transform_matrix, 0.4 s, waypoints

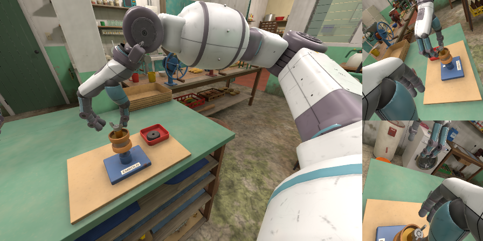R 602 -184 183, 1 0 -100, 69 73 0, 43, tips 17 27 153, 30 91 154, 6 91 155. L 663 57 241, 0 1 -100, -23 97 1, 70, tips 21 -13 153, 30 -103 154, 5 -103 154. Base. Camera 237 -68 392, 56 -64 -52, -75 -66 0
right matrix: -0.727 0.687 0.006 0.602 0.687 0.727 0.000 -0.184 -0.004 0.005 -1.000 0.183; gripper: 0.043; thumb: 0.017 0.027 0.153; index: 0.030 0.091 0.154; middle: 0.006 0.091 0.155
left matrix: -0.973 -0.231 -0.001 0.663 -0.231 0.973 0.007 0.057 0.000 0.007 -1.000 0.241; gripper: 0.070; thumb: 0.021 -0.013 0.153; index: 0.030 -0.103 0.154; middle: 0.005 -0.103 0.154
base: 0.000 0.000 0.000

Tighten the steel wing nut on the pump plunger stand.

right matrix: -0.735 0.677 0.007 0.592 0.678 0.736 0.000 -0.188 -0.005 0.005 -1.000 0.177; gripper: 0.046; thumb: 0.022 0.025 0.153
left matrix: -0.973 -0.231 -0.001 0.662 -0.231 0.973 0.006 0.057 -0.001 0.006 -1.000 0.241; gripper: 0.071; thumb: 0.022 -0.012 0.153; middle: 0.005 -0.104 0.154
